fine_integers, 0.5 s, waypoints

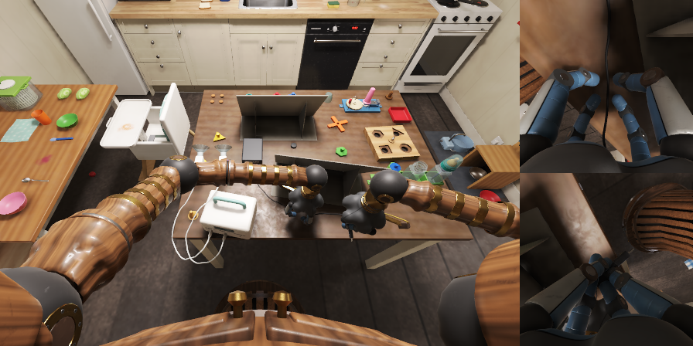R 372 -315 176, 0 0 -100, -31 95 0, 0, tips 0 2 178, -9 14 174, -16 -4 176, -6 -16 181. L 483 -177 35, 0 1 -100, 96 26 0, 37, tips 0 29 179, 29 0 179, 0 -28 179, -28 0 179. Base. Head 0 57. Camera 106 -4 936, 54 0 -84, 0 -100 0
37214,-31505,17617,5008,-31005,32,0,0,211,17754,-861,1403,17375,-1639,-358,17604,-625,-1649,18104,48307,-17702,3543,-19032,-24911,-75,3707,0,2861,17901,2883,-22,17901,-24,-2806,17866,-2836,-49,17877,0,0,0,7,9990

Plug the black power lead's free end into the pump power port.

37213,-31521,17618,5007,-31004,32,0,0,961,17311,-1738,10,16928,-41,-1710,16874,1759,32,16899,48300,-17700,3581,-19049,-24921,-64,2551,0,2192,17907,2200,-22,17911,-24,-2306,17866,-2227,-49,17887,3,11,0,-20,9995
